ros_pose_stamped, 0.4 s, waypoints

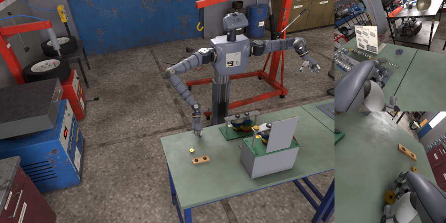R 509 -387 2, 0 0 -100, 99 -17 0, 24, tips 16 20 106, 17 74 107, 7 43 74, -10 40 66, -21 39 59. L 464 419 356, 28 -20 -94, -57 -82 1, 30, tips 16 -16 107, 16 -78 108, 6 -43 74, -10 -40 66, -22 -39 59. Base. Camera 1788 -723 1230, -80 7 -60, 15 98 -9
right_pose: {position: {x: 0.5089, y: -0.3872, z: 0.0016}, orientation: {x: -0.765, y: -0.644, z: 0.001, w: 0.000}}
right_gripper: {position: 0.0239}
right_thumb: {thumb_x: 0.0163, thumb_y: 0.0198, thumb_z: 0.1064}
right_index: {index_x: 0.0166, index_y: 0.0740, index_z: 0.1074}
right_middle: {middle_x: 0.0065, middle_y: 0.0434, middle_z: 0.0740}
right_ring: {ring_x: -0.0098, ring_y: 0.0401, ring_z: 0.0657}
right_little: {little_x: -0.0210, little_y: 0.0387, little_z: 0.0592}
left_pose: {position: {x: 0.4641, y: 0.4191, z: 0.3562}, orientation: {x: 0.940, y: -0.294, z: 0.165, w: 0.055}}
left_gripper: {position: 0.0300}
left_thumb: {thumb_x: 0.0160, thumb_y: -0.0157, thumb_z: 0.1070}
left_index: {index_x: 0.0161, index_y: -0.0781, index_z: 0.1076}
left_middle: {middle_x: 0.0065, middle_y: -0.0434, middle_z: 0.0737}
left_ring: {ring_x: -0.0098, ring_y: -0.0402, ring_z: 0.0662}
left_little: {little_x: -0.0217, little_y: -0.0388, little_z: 0.0592}
base: {forward: 0.0000, left: 0.0000, turn_left: 0.000}

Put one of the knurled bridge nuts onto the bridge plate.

right_pose: {position: {x: 0.5090, y: -0.3872, z: -0.0004}, orientation: {x: -0.766, y: -0.643, z: 0.000, w: 0.000}}
right_gripper: {position: 0.0178}
right_thumb: {thumb_x: 0.0168, thumb_y: 0.0268, thumb_z: 0.1064}
right_index: {index_x: 0.0171, index_y: 0.0660, index_z: 0.1074}
right_middle: {middle_x: 0.0065, middle_y: 0.0436, middle_z: 0.0736}
right_ring: {ring_x: -0.0099, ring_y: 0.0402, ring_z: 0.0658}
right_little: {little_x: -0.0207, little_y: 0.0387, little_z: 0.0592}
left_pose: {position: {x: 0.4640, y: 0.4193, z: 0.3562}, orientation: {x: 0.940, y: -0.294, z: 0.165, w: 0.055}}
left_gripper: {position: 0.0302}
left_thumb: {thumb_x: 0.0159, thumb_y: -0.0153, thumb_z: 0.1068}
left_index: {index_x: 0.0163, index_y: -0.0788, index_z: 0.1076}
left_middle: {middle_x: 0.0065, middle_y: -0.0434, middle_z: 0.0738}
left_ring: {ring_x: -0.0098, ring_y: -0.0402, ring_z: 0.0663}
left_little: {little_x: -0.0216, little_y: -0.0388, little_z: 0.0593}
